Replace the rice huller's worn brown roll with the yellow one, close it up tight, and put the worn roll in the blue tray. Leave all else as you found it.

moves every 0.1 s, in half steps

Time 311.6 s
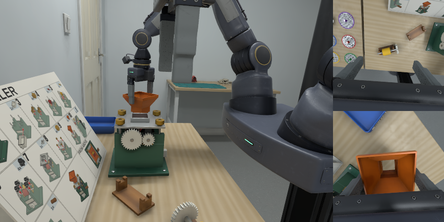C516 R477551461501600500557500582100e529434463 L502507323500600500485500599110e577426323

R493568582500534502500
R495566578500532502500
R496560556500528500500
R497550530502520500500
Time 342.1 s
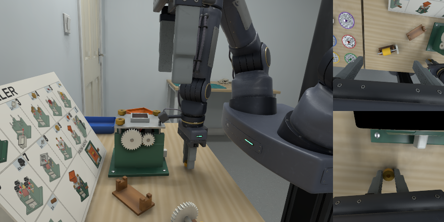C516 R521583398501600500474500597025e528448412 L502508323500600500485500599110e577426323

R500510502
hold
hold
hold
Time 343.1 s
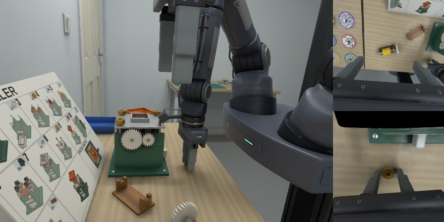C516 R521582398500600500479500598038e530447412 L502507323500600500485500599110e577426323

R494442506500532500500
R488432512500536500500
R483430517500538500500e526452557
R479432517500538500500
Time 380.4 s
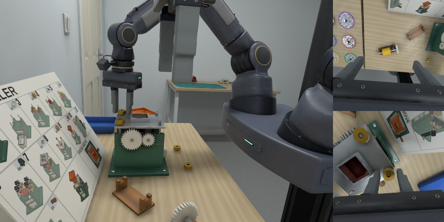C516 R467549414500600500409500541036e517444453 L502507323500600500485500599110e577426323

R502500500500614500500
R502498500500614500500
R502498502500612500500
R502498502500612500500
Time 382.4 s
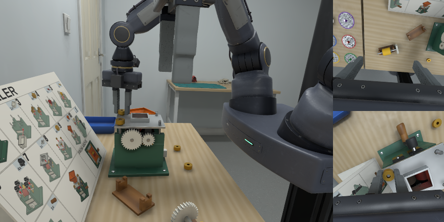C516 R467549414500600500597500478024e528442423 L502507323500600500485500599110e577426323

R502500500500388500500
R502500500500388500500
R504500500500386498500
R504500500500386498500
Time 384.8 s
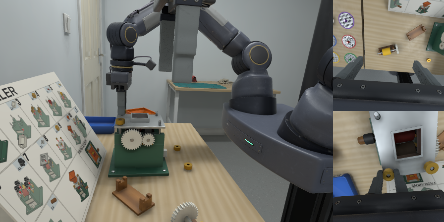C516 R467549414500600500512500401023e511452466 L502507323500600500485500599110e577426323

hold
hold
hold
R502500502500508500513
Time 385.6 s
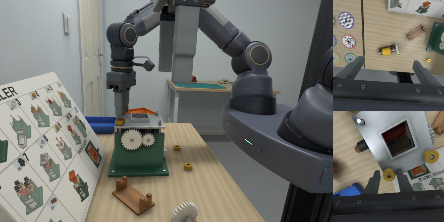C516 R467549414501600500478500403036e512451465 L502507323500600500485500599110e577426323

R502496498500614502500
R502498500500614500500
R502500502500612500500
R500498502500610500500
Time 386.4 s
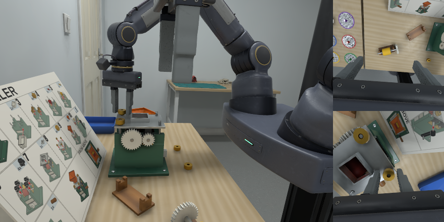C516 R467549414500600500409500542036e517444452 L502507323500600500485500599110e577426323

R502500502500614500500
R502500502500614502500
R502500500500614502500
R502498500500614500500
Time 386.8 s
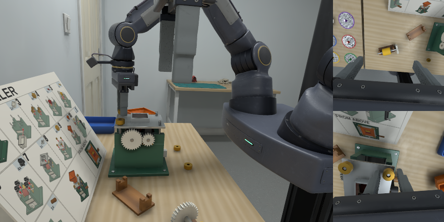C516 R467549414500600500461500592036e520441445 L502507323500600500485500599110e577426323

R502498502498612500500
R502498502500612500500
R502498502500612500500
R502500500500614500500
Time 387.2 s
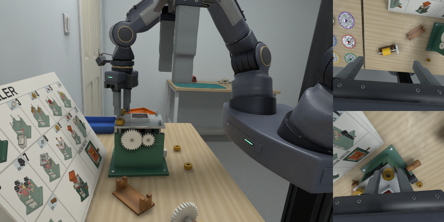C516 R467549414500600500551500586036e523440438 L502507323500600500485500599110e577426323

R502500502500614500500
R502498502500612500500
R502498502500610502500
R502498500500612502500
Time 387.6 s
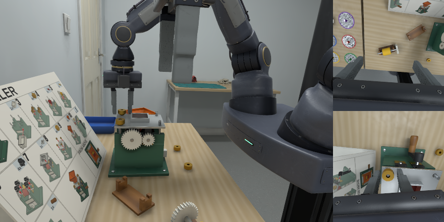C516 R467549414500600500598500520036e526440429 L502507323500600500485500599110e577426323

R502498502500612500500
R502500502500614500500
R500500502500604502476
R502498500500560500500
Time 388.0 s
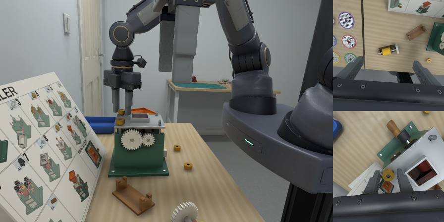C516 R467549414500600500587500451036e529442420 L502507323500600500485500599110e577426323

R502498502500504500500
R500500502500448500500
R502500502500406500500
R502500502500388500500
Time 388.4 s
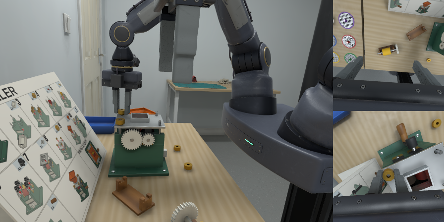C516 R467549414500600501599500488024e528441423 L502507323500600500485500599110e577426323

R502500502500388500500
R502500502500386500500
R502500502500388498500
R502500502500386498500
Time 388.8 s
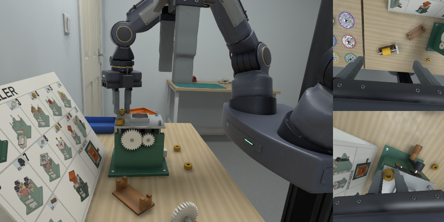C516 R467549414500600500575500566024e525440432 L502507323500600500485500599110e577426323

R504500502500388500500
R504500502500388500500
R504500502500390498500
R504500502500390498500
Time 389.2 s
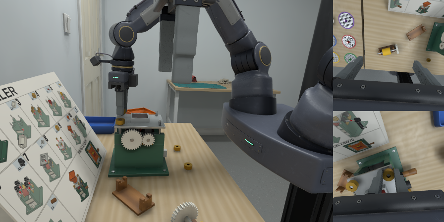C516 R467549414500600500502500600024e522440441 L502507323500600500485500599110e577426323

R504500502500388498500
R504500502500386500500
R504500502500388500500
R504500502502388500500
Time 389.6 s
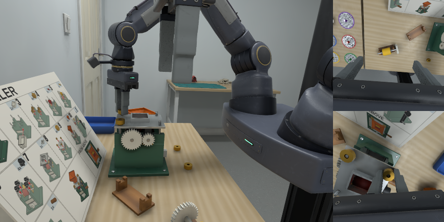C516 R467549414500600499435500576024e519442449 L502507323500600500485500599110e577426323

R504500502502386500500
R502500502502388500500
R502500502500386500500
R502500502500390500500
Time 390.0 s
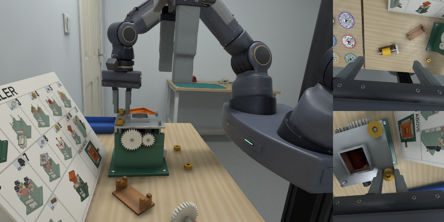C516 R467549414500600500400500492024e516445456 L502507323500600500485500599110e577426323

R502500502500388500500
R502500502500388500500
R502500502500386500500
R502500502500388500500
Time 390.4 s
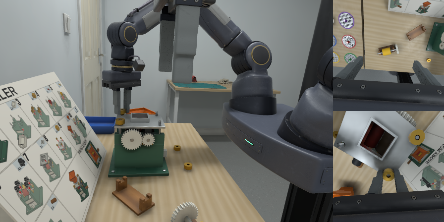C516 R467549414500600500440500420024e513448462 L502507323500600500485500599110e577426323

R502500502502388500500
R502500502500388500500
R502498502500396500500
R502500502500434500500
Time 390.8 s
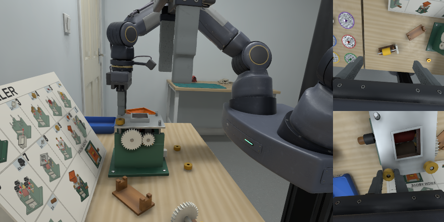C516 R467549414500600500512500401024e511452467 L502507323500600500485500599110e577426323

hold
R502500502500496500500
hold
R502500502500502500512
R502500502500508500500
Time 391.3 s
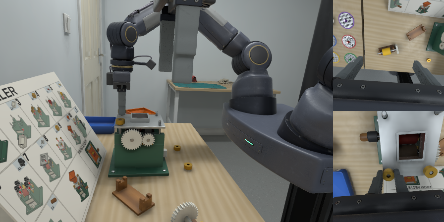C516 R467549414500600500516500401024e511453467 L502507323500600500485500599110e577426323

R502500502500520500500
R502500502500556500500
R502498500500592500500
R502496498500608500500
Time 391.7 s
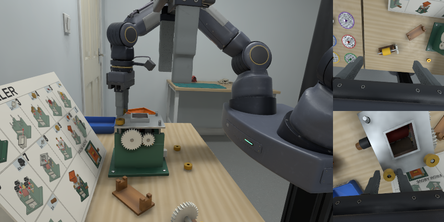C516 R467549414501600500487500401036e512451465 L502507323500600500485500599110e577426323

R500498500500610502500
R500498500500614500500
R502498500500614500500
R502498502500614500500
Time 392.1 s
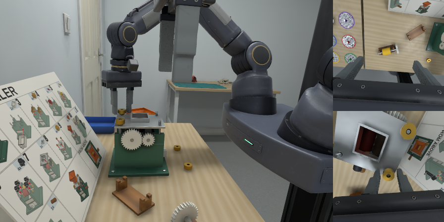C516 R467549414500600500413500451036e514447459 L502507323500600500485500599110e577426323

R502498502500614500500
R502498500500614500500
R502500500500612500500
R502500500500614500500
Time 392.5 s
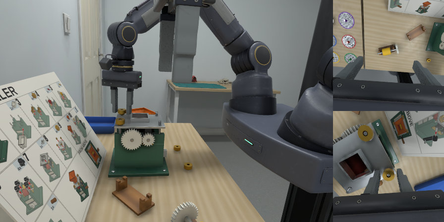C516 R467549414500600500405500532036e517444453 L502507323500600500485500599110e577426323

R502498502500612500500
R502498500500612500500
R502498502500614500500
R502500502500612500500
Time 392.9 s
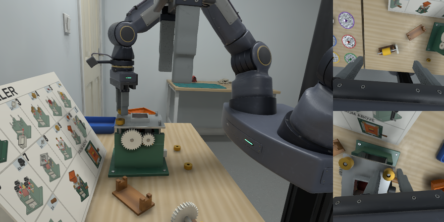C516 R467549414500600500451500587036e520441446 L502507323500600500485500599110e577426323

R502500502500612500500
R502498500500612500500
R502498500500614502500
R502498502500612502500
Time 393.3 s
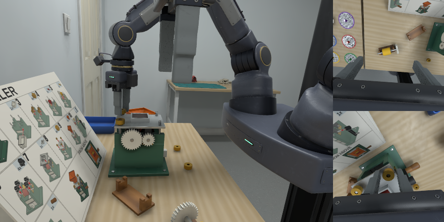C516 R467549414500600500542500591036e523440438 L502507323500600500485500599110e577426323

R502500502500612500500
R502500502500610500500
R502498502500612500500
R502498502500612500500
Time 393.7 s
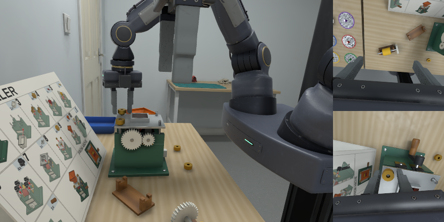C516 R467549414500600500595500530036e526440429 L502507323500600500485500599110e577426323

R502498500500614502500
R502500500500612502500
R502498502498602500476
R500500502500562500500
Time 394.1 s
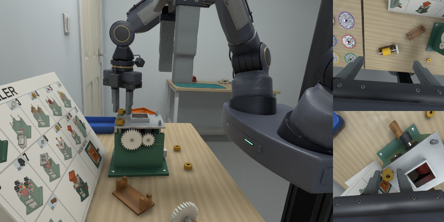C516 R467549414500600500587500451036e529442421 L502507323500600500485500599110e577426323

R500500502500510500500
R502500502500454500500
R502498502500412500500
R502498502500394500500
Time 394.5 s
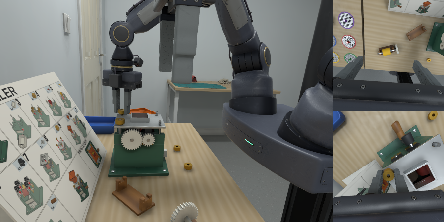C516 R467549414500600500596500474025e528441423 L502507323500600500485500599110e577426323

R502498502500390500500
R502498502500388500500
R502498502500390500500
R502498502500390500500
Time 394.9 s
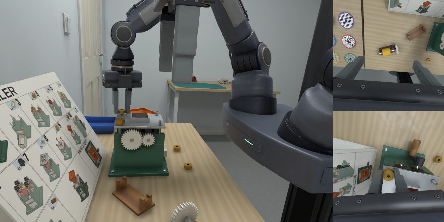C516 R467549414500600500585500552025e525440432 L502507323500600500485500599110e577426323

R502498502500390500500
R502498502500390500500
R502498502500392500500
R502498502500392500500
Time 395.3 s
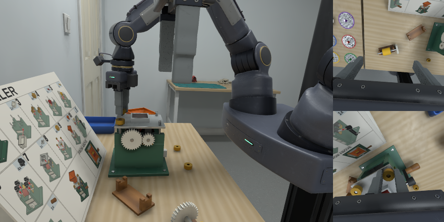C516 R467549414500600500521500598025e522440441 L502507323500600500485500599110e577426323

R502498502500390500500
R502498502500390500500
R502498502502390500500
R502498502502390500500
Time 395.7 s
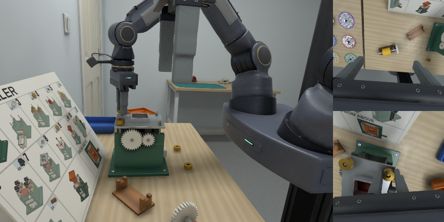C516 R467549414500600500443500582025e519442448 L502507323500600500485500599110e577426323

R502498502500390500500
R502498502500390500500
R502498502500390500500
R502496502500392500500
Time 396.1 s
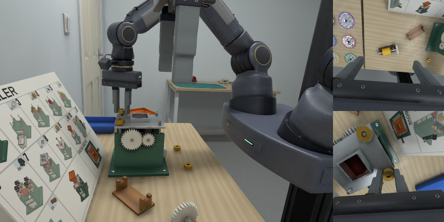C516 R467549414500600500401500515025e516444455 L502507323500600500485500599110e577426323

R502496502500392500500
R502494502500388500500
R502496500500396500500
R502496500500438502500
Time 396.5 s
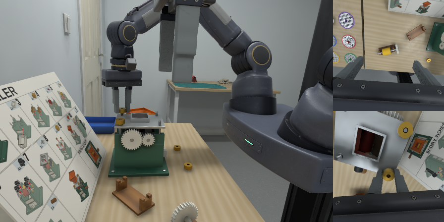C516 R467548414501600500420501440025e514447461 L502507323500600500485500599110e577426323

R502498500500478502500
R502498500500496500500
hold
hold
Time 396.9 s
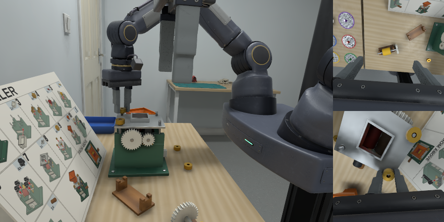C516 R467548414500600500427500432025e514448461 L502507323500600500485500599110e577426323

R502488502500508500500
R502478502500514500500
R502470504500522502500
R500468510500528500500
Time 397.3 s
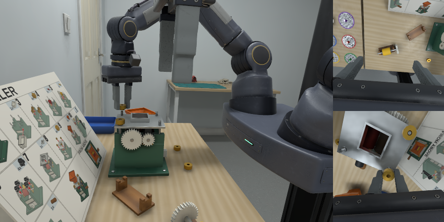C516 R467545414500600500420500439025e516446461 L502507323500600500485500599110e577426323

R501478524500532500500
R499496538500534500500
R498512550500536500500
R496522554500536500500
